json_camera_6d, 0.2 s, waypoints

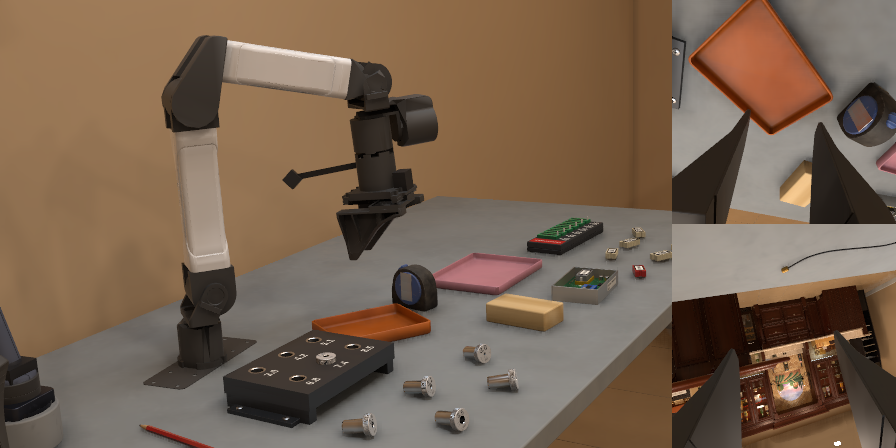R -267 228 749, 84 54 -6, 25 -28 93, 75. L 36 35 1485, 14 97 21, 40 -25 88, 51. Camera 488, -6 -97 -22
{"right": {"position": [-0.267, 0.228, 0.749], "rotation": [-0.481, 0.796, 0.367, 0.248, -0.278, 0.928], "gripper": 0.075}, "left": {"position": [0.036, 0.035, 1.485], "rotation": [-0.904, 0.042, 0.426, 0.404, -0.250, 0.880], "gripper": 0.051}}

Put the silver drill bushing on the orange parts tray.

{"right": {"position": [-0.267, 0.228, 0.749], "rotation": [-0.481, 0.796, 0.367, 0.248, -0.278, 0.928], "gripper": 0.075}, "left": {"position": [0.024, 0.043, 1.441], "rotation": [-0.878, 0.089, 0.470, 0.431, -0.279, 0.858], "gripper": 0.051}}
